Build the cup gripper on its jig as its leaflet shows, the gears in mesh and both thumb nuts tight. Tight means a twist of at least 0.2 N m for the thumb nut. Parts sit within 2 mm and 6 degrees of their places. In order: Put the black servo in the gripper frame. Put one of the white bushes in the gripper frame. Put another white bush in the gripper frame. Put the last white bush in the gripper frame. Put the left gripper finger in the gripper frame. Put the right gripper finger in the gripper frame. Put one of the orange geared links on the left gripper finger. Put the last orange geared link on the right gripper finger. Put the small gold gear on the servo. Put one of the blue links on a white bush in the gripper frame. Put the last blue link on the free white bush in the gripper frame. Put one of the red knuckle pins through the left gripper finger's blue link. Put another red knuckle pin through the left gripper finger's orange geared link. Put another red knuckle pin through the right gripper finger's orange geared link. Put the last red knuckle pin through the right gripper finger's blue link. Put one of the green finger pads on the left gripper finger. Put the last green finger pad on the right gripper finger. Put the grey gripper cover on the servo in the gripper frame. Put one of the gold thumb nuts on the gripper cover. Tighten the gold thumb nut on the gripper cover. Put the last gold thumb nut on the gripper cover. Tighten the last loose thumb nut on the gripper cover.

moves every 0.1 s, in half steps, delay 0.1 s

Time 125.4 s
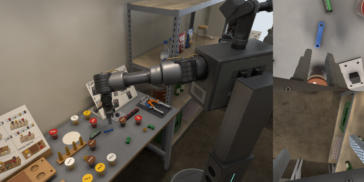C534 R659631566500600500406500533110e718548552 L450728491500600500464500593026e461620445

hold
hold
hold
hold
L502520501
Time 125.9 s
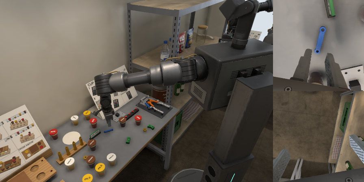C534 R659631566500600500406500533110e718548552 L450731491500600500462500592026e461622446

L502542504e506518524
L502560504
L499560504
L500550500
L500536500
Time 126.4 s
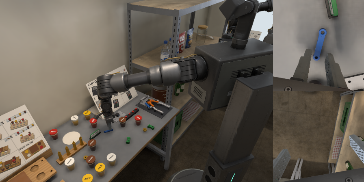C534 R659631567500600500406500533110e718548552 L450741491501600500462500592026e463627451

L500522500
L502512501
L500506500
hold
hold
